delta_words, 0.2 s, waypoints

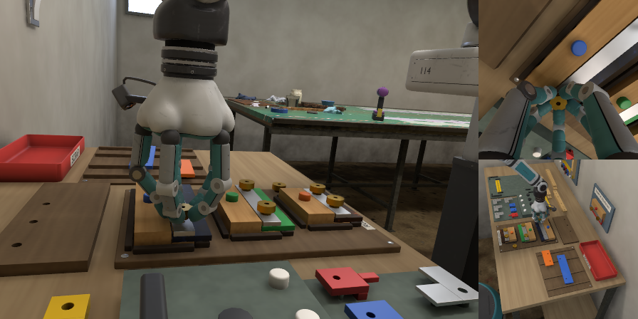R -54 155 392, 0 100 0, 99 0 12, 19, tips 0 -18 146, 16 -6 146, 11 14 146, -9 14 145, -16 -5 145. Base. Camera 195, 2 23 97, 100 -8 0

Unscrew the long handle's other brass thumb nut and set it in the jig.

R down 1 ccw 9 close 15t500512494i484504491m491486491r508487491l514504492 B500499500
